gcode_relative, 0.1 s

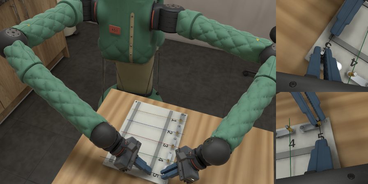R 851 277 835, 10 76 -64, 99 -13 0, 0. L 858 341 838, 18 -68 -71, -97 -25 0, 8. Base. Camera 1289 333 1679, -68 -15 -71, -22 98 1

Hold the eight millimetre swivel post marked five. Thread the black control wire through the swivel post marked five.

T1 G91 G1 X0.5 Y4.3 Z0.0 A0.0 B0.0 C0.0 S0.1
T2 G91 G1 X0.0 Y0.0 Z0.0 A0.0 B0.0 C0.0 S0.0
